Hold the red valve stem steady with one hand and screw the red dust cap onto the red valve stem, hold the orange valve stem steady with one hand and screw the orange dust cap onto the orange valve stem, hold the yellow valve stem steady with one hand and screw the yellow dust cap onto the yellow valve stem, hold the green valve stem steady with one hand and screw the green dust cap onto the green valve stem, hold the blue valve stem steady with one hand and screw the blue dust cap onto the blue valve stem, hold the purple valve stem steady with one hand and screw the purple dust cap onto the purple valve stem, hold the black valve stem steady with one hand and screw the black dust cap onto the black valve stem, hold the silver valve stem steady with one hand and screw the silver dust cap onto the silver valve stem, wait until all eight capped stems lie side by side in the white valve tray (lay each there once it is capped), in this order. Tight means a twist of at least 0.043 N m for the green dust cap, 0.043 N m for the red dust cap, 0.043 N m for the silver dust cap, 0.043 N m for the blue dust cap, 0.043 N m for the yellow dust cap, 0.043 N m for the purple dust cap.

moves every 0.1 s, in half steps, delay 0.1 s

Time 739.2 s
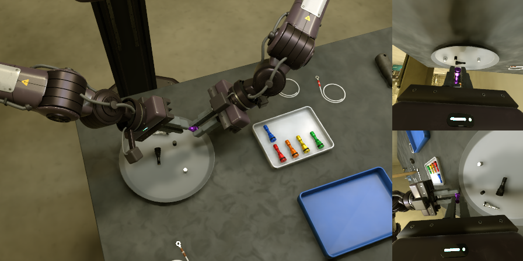C561 R496683352570569521429570510009e375615349 L502690354427564476531500405015e581621437

R499500504581580523500
R500500502581580523500e501522504
R502500502581578523500
R502500502581578523500
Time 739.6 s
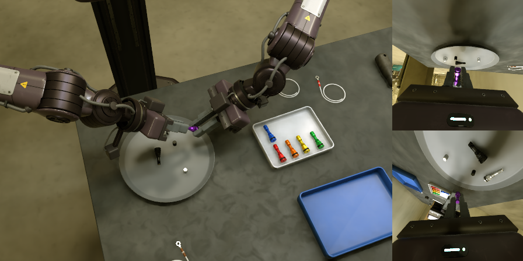C561 R496683352570568521450527582009e374621351 L502690354427564476531500405015e581621437

R501500504581578523500
R499500504581578523500
R500500502583578523500e505522505
R502500502583578523500
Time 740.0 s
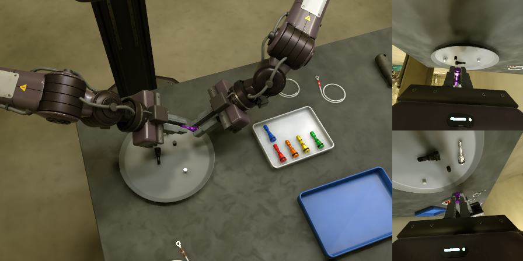C561 R496683352570568521508463593009e374626352 L502690354427564476531500405015e581621437

R502500502581578524500
R501500504581578524500
R501500504581578523500
R500500502575574521500e505520507
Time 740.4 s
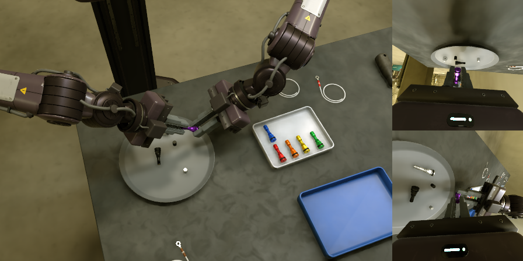C561 R496683352570568521560428534009e375632355 L502690354427564476531500405015e581621437

R500500502547546512500
hold
R502500502502502500500
hold
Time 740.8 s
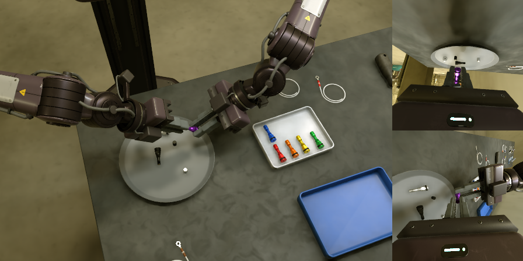C561 R496683352570568521569428505009e375633355 L502690354427564476531500405015e581621437

hold
R499500504498500500514
R499500504498500500508
hold
